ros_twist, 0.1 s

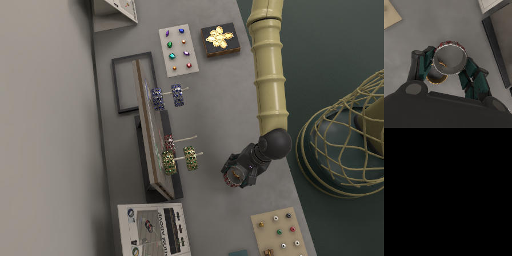R 820 -43 79, 40 0 -92, 46 -87 20, 66. Base. Camera 994 87 1063, -10 -32 -94, -91 41 -4

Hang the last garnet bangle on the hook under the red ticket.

twist: {linear: {x: -0.003, y: -0.113, z: 0.040}, angular: {x: -0.06, y: -0.70, z: -0.07}}
gripper: {position: 0.061}
cmd_vel: {linear: {x: 0.000, y: 0.000}, angular: {z: 0.00}}
